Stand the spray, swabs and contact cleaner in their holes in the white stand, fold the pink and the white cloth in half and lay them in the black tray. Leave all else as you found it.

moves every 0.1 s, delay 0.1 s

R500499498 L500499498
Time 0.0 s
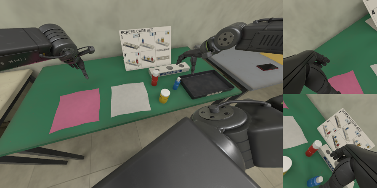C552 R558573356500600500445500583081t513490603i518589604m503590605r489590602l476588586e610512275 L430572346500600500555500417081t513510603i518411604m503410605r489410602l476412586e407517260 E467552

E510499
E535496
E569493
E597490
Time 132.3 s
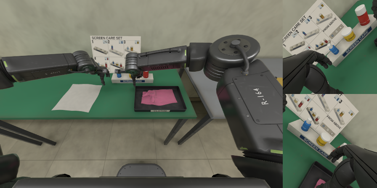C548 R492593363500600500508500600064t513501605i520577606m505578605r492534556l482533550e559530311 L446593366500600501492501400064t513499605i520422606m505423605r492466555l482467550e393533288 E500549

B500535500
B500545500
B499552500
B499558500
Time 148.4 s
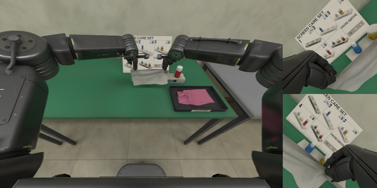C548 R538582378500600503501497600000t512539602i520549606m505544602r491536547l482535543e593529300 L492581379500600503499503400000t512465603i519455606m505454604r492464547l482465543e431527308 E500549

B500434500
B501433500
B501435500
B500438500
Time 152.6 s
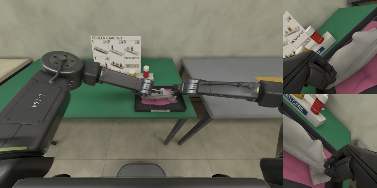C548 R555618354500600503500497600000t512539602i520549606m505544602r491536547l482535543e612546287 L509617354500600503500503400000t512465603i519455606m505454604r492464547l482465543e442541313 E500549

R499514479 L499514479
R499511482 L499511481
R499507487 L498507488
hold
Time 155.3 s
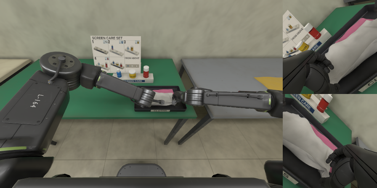C548 R555617341500600503500497600034t513516605i520563605m505563605r492534556l482533550e617547281 L509617341500600503500503400034t513484604i520437605m505437605r492466555l482467550e440541313 E500549

R506451499e508481486 L492452499e491458490
R509445499e509480482 L488446499e491447485
R512446499 L486447499e491445481
R512451499 L486452498e488456482
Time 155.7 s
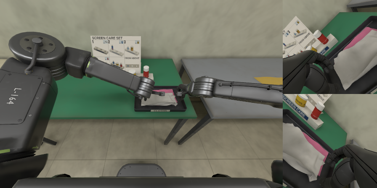C548 R558601341500600503500497600034t513516605i520563605m505563605r492534556l482533550e619541276 L506601341500600503500503400034t513484604i520437605m505437605r492466555l482467550e438528310 E500549

R510461499 L488463498
R507472499 L491473499
R503484499 L494484500
hold
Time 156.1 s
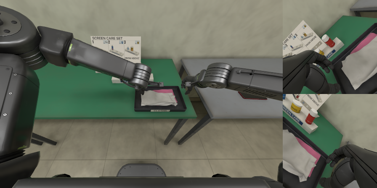C548 R561589341500600503500497600034t513516605i520563605m505563605r492534556l482533550e622538271 L503589341500600503500503400034t513484604i520437605m505437605r492466555l482467550e434516305 E500549

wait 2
R499499499
hold
L499503501t500495500i500505500m500505500
L498510506
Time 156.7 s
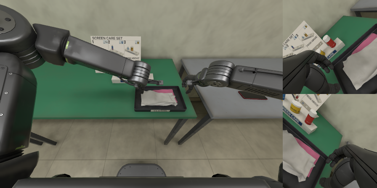C548 R561588341500600503500497600034t513516605i520563605m505563605r492534556l482533550e622537271 L503588341500600503500503400034t513484604i520437605m505437605r492466555l482467550e433515304 E500549

L497520513499500500500i500505500m500505500
L496531521498500500500t500496500i500505500m500505500
L496540528t500496500i500505500m500505500
L495545532498500499500t500496500i500504500
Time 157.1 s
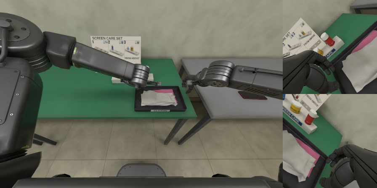C548 R561588341500600503500497600034t513516605i520563605m505563605r492534556l482533550e622537271 L502595346499600501500501400021t513478604i520444605m505444605r492466555l482467550e434519307 E500549

L495548533498499499500t500499500i500502500m500501500
L495548531498500499500t500493498i500504499m500504499r500500499l500500499
L495547525t500499500i500501500m500501500r500500501l500500501
L496543519499500500500t500493499i499504499m500504499r500500499l500500499e505541508
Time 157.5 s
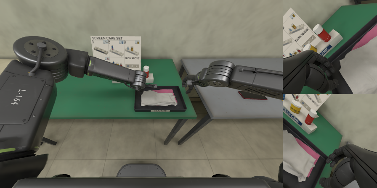C548 R561588341500600503500497600034t513516605i520563605m505563605r492534556l482533550e622537270 L501611357500600498501498400012t513473604i520449605m505448605r492466555l482467549e436531311 E500549

L497537512t500502501i500498500m500499500r500500501l500500501
L498530507i500498500
L498520503
hold
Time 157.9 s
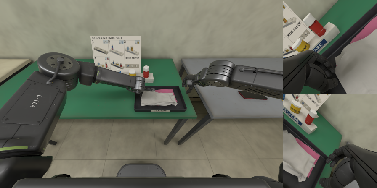C548 R561588341500600503500497600034t513516605i520563605m505563605r492534556l482533550e622537270 L500623361500600497501497400013t513473604i520448605m505448605r492466555l482467550e438542313 E500549

L499504499
hold
hold
hold
L500497499
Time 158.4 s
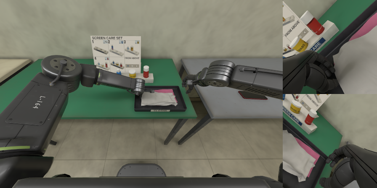C548 R561588341500600503500497600034t513516605i520563605m505563605r492534556l482533550e622537270 L500625362500600497501497400014t513474604i520447605m505448605r492466555l482467550e438544313 E500549

L500495499
L502495499
L503498499e499506500
L503502499500501499500e497511500
